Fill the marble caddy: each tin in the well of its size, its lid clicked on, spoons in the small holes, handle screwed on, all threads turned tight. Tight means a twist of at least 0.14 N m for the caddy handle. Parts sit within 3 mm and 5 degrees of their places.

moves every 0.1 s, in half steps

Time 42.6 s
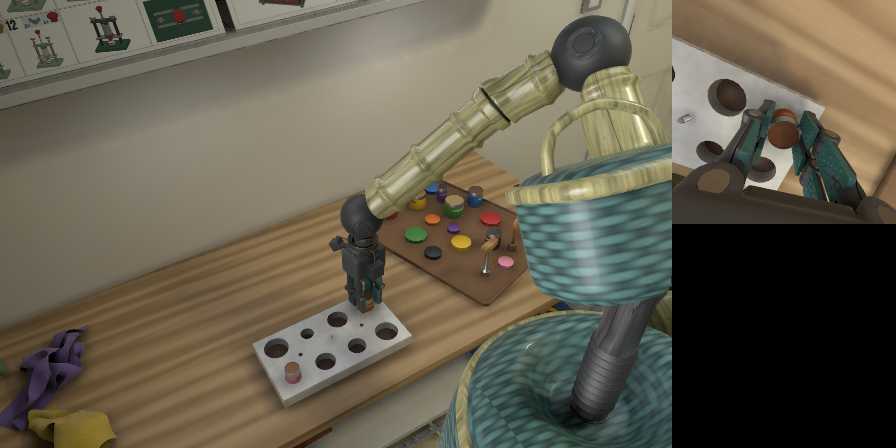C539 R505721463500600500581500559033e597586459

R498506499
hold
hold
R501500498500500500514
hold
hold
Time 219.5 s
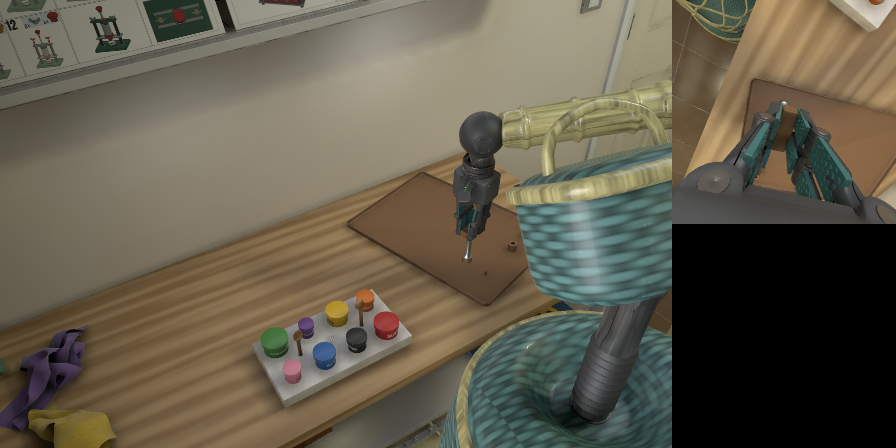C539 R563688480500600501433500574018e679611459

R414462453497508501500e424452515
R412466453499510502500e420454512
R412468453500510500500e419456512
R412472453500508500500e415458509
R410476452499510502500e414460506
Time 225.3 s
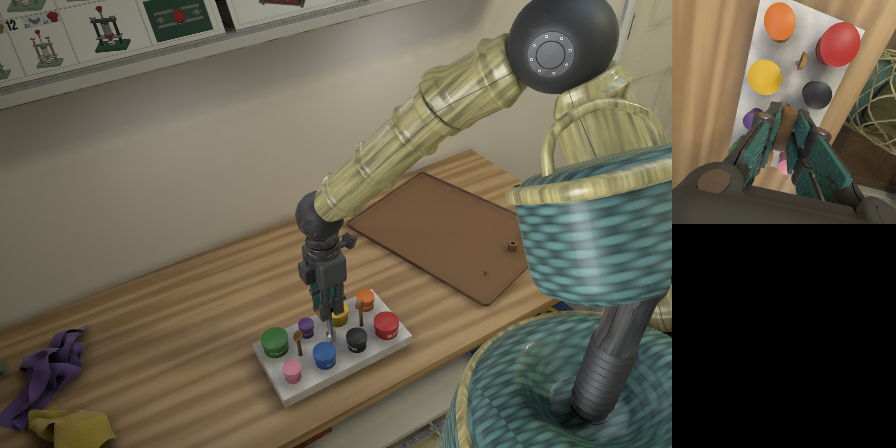C539 R486701440499600499547500412018e562558403

R501504498501504498500
hold
R500500500500500500500
hold
hold
hold
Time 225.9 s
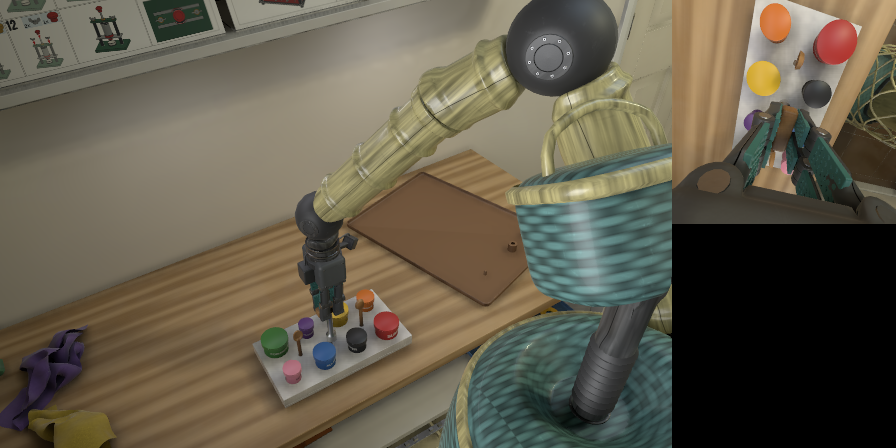C539 R486701440499600499546500411018e562558402

R499502497500492500540e505502512
R499504496501478498540e517506533
R501502498501448498540e534512564
R500498500500418500500
R499498502499400502500e546520584
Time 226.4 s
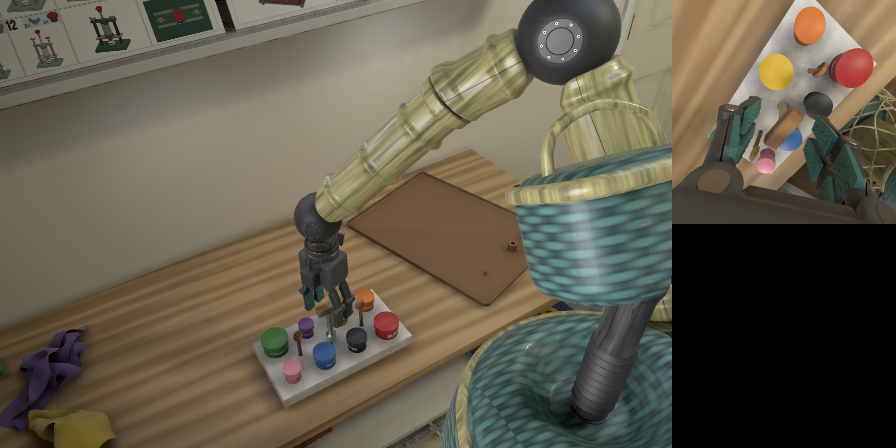C539 R486701440500600500582500443064e568560414

R500500500500394500500e547528589
R500500500500400500500
R500500500500406500500e530526558
R498498499500406500500
R499500497500400500500e534540570
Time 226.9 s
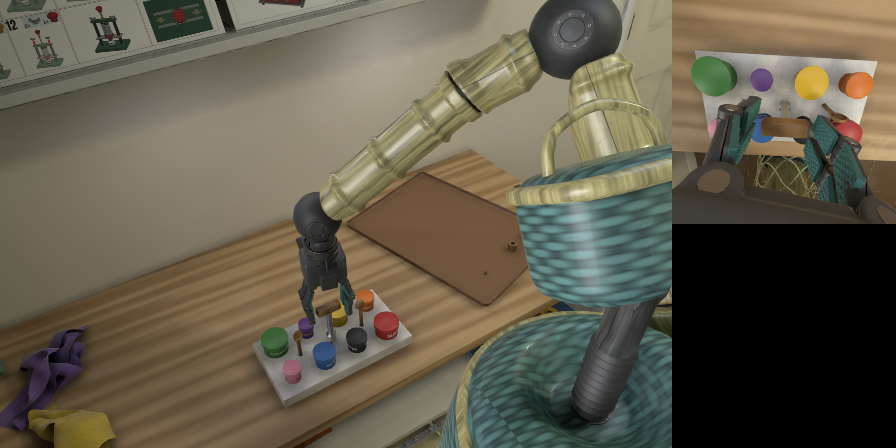C539 R485701440500600500594500535064e579568434

R500500500500396500500
R501500503500394500500e535552574
R500500500500392500500
R498500499500392500500e529556568
R500500500502394501500
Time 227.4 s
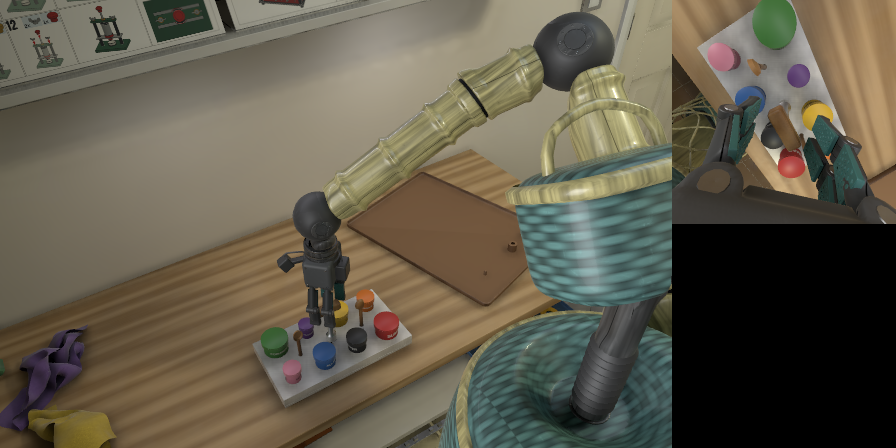C539 R486701440501600500518500598064e588583454

R500500500502394501500e524558556
R501500498500392500500
R499500502500392500500e518558548
R500500500500394500500
R499500497500392500500e512556540
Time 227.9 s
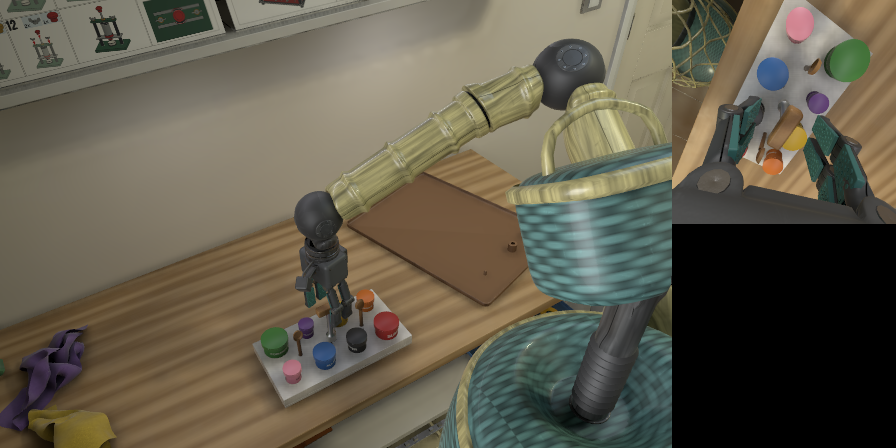C539 R486701440500600500424500565064e593598467

R498500499500392500500
R499502502502394501500e510554533
R500500500502394501500
R501500498501396498500e506548527
R500500500501396498500
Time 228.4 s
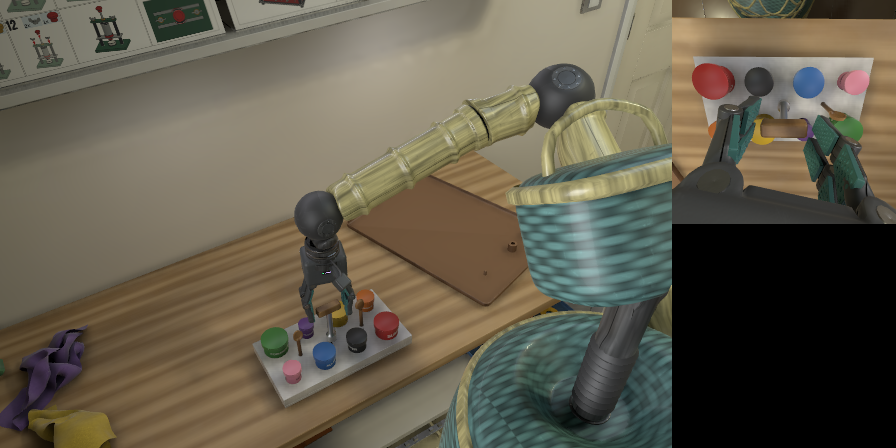C539 R486701440500600500405500469064e596612476

R499502502502398501500e505546523
R500500500502398501500
R501500498500398500500e503542518
R499500497500398500500e503544518
R500500500500396500500e501540515
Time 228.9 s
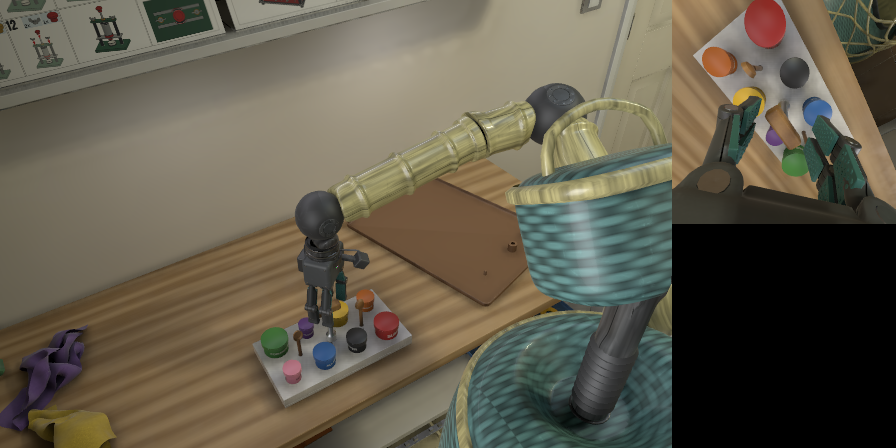C539 R486702440499600500474500404064e597624481

R500500500500404500500e500536513
R500500500502442501500
hold
R500500500500498500500
hold
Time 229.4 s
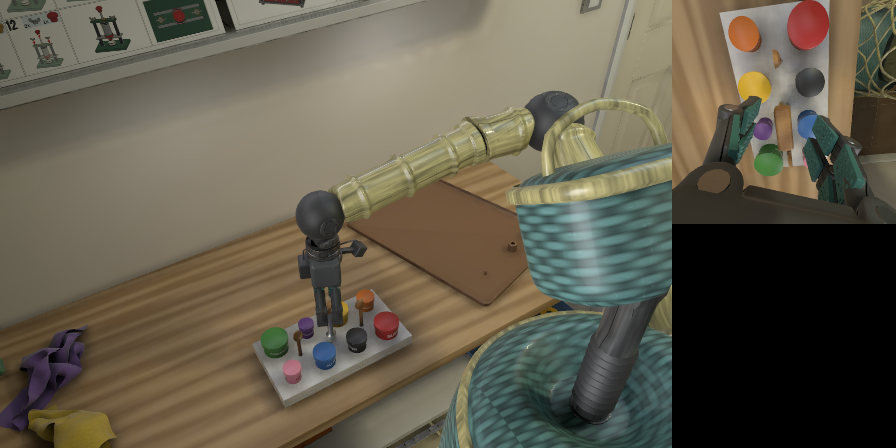C539 R486702440499600500510500400064e597629483

hold
R498500499500504500460
R499498497500510500460
R501498498500520500460
R500500500500530500470e499494497
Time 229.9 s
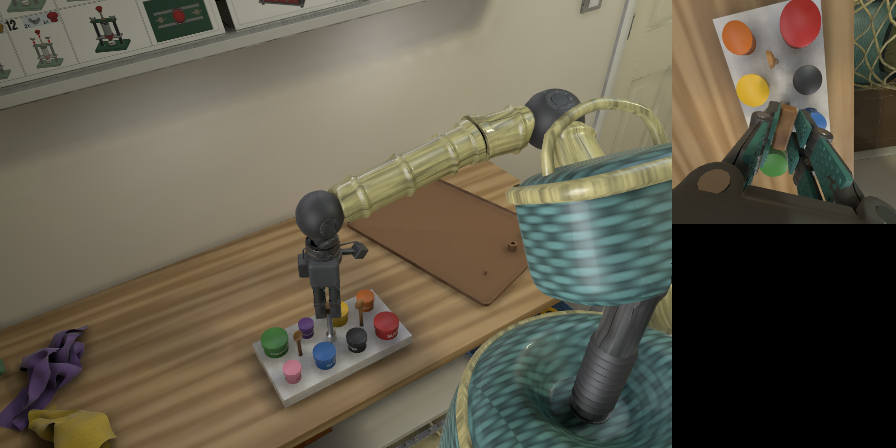C539 R486701440499600500498500400018e597627483

R500500500500550500500
R500500500500570500500e499476491
R500502500498586499500
R500502500498598499500e497464484
R500502500500604500500e495462484
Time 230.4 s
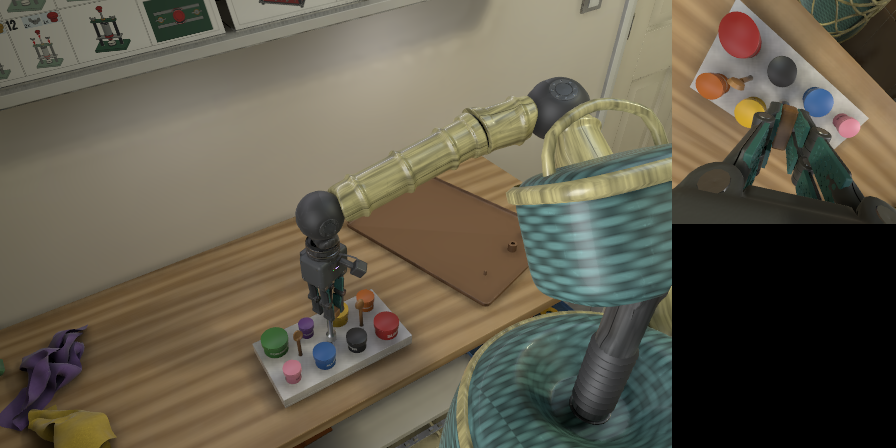C539 R486702440499600500429500430018e597620480

R500502500498604499500
R500502500498604499500e492456479
R500502500499604497500e492460479
R500502500499602497500
R500502500498602499500e490454472
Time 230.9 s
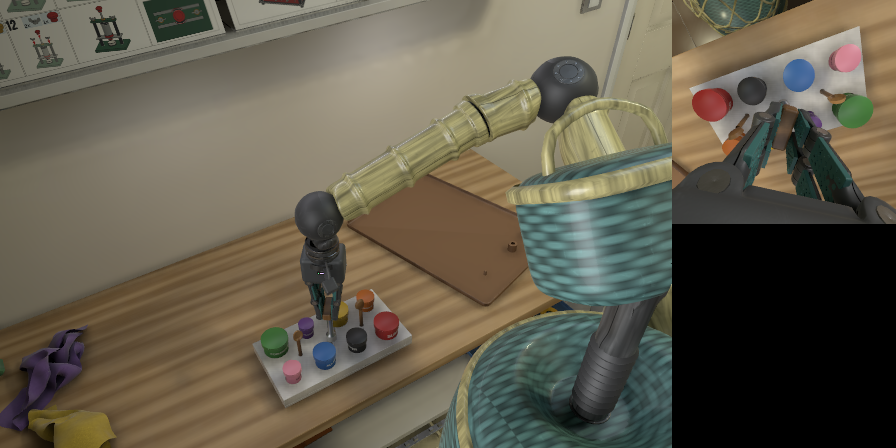C539 R486702440500600500402500521018e595608474

R500502500498606499500e490456472
R500502500498608499500e487452469
R501502498500608500500e486448464
R501502498500608500500
R501502498498608499500e481444454
